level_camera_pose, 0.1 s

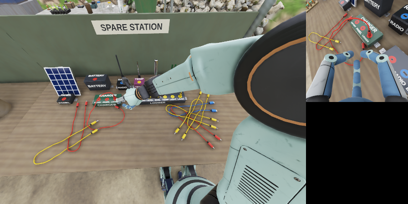R -171 464 332, -72 67 17, 66 59 47, 20, tips 0 -18 147, 16 9 147, -16 9 147. Base. Head -3 54. Camera 582, 0 81 58, 100 0 0
R457616333428567517566559547020t500500500i500500500m500500500 B500500500 E500500

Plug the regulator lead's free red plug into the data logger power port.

R455618334428565526570568522020i501499500 E500499
